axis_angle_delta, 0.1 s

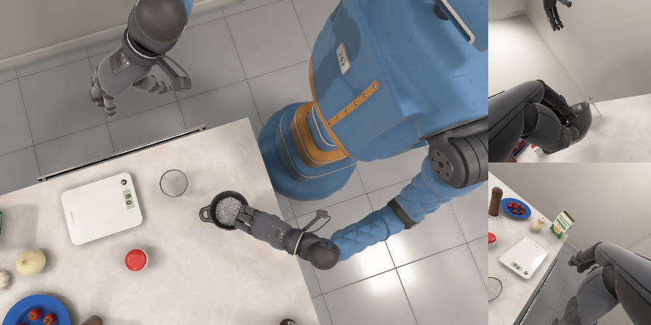R 595 -58 404, 0 0 -100, 100 0 0, 96, tips 17 -13 122, 29 106 124, 6 107 125, -18 107 121. L 452 225 136, 40 -41 -82, -65 51 -56, 0, tips 17 -42 122, 25 -60 125, 6 -57 124, -14 -65 121. Camera 472 219 1007, -6 -15 -99, -95 32 1

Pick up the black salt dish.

right position: 0.0 0.0 0.0; rotation: 0.81 -0.55 -0.20 0.1
left position: 3.9 -1.5 1.6; rotation: 0.71 -0.70 0.11 4.4; gripper: 0.0; thumb: 0.5 -3.2 -1.8; index: -0.2 2.3 -1.0; middle: 0.0 1.1 -0.5; ring: 0.0 0.4 -0.1
